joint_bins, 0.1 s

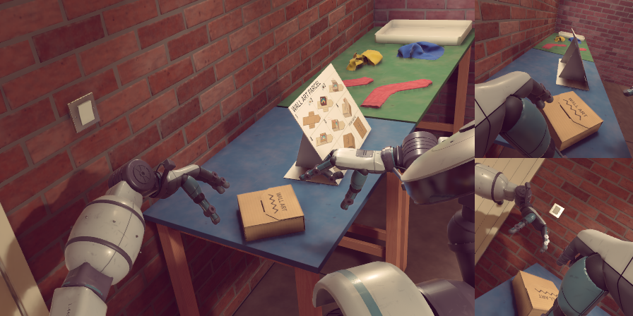R joints 107 52 -73 122 62 -24 20, 707 25 151, 32 53 -79, 41 67 62, 76, tips 22 -8 153, 21 122 155, 9 54 93. L joints 94 66 -47 97 112 -60 14, 760 300 158, -20 -64 -75, -94 33 -4, 119, tips 22 14 152, 30 -130 153, 6 -130 154. Torso joints 287. Base. Camera -302 390 847, 87 -13 -47, -22 -97 -13

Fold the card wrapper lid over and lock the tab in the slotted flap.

done
